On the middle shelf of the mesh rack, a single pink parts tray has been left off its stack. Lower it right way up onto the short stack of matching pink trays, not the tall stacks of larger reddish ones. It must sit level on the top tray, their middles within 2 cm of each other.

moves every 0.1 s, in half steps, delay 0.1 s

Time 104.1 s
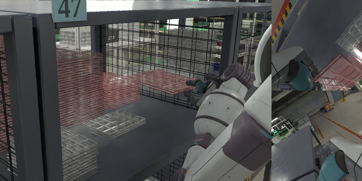C517 R602483545459553575590509543119t521486652i530630654m506630655e706431501 L554591556454493589508400496013t520461653i527428655m506428654e537628431

L485498511
hold
L500500500t506464485m500509496
hold
L497500501
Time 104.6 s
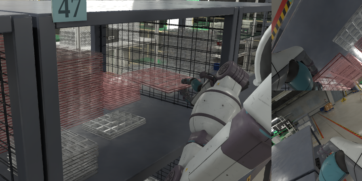C517 R602483545459553575590509543119t521486652i530630654m506630655e706431501 L552591557454492589508400495013t520461653i526428655m506428654e536628432

L487500510
L473500521
L458500537
L445500546i503525489e481484514
L433500554e456468516
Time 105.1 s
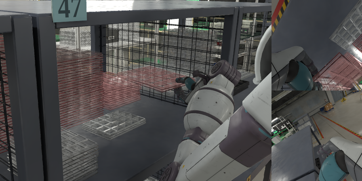C517 R602483545459553575590509543119t521486652i530630654m506630655e706431501 L542591566454492588508400495013t522461653i534429655m506426654e532625434

L426502560500502500500e435452520
L421502562t503464485i493518492m500512495e444454519
L424502561501502498500
L426502562
L426504562t505464485i496522491
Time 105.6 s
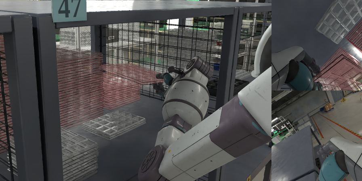C517 R602483545459553575590509543119t521486652i530630654m506630655e706431501 L524592581454492589507400495013t521460653i532428655m505426655e521615440

L425506564
L428510563498502499500e459448526
L432514558e459446524
L438516549
L450522540499500497500
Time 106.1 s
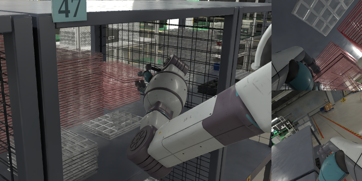C517 R602483545459553575590509542119t521486652i530630654m506630655e706431501 L504596598454493589506400495013t522460653i533428655m505426655e513603446

L462522532
L475522524
L482520516
L489516511t505465486i496524490
L493510506
